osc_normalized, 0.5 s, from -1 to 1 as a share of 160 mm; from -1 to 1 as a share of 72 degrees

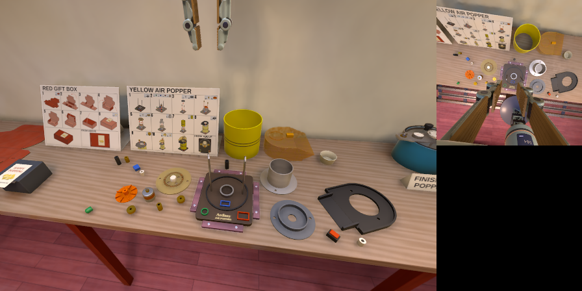R 659 196 470, 0 0 -100, 0 -100 0, 40. Base. Camera 201 107 545, 77 13 -62, 14 -99 -3

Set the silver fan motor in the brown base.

[0.000, 0.000, -0.288, 0.000, 0.000, 0.000, 0.55, 0.000, 0.000, 0.000]
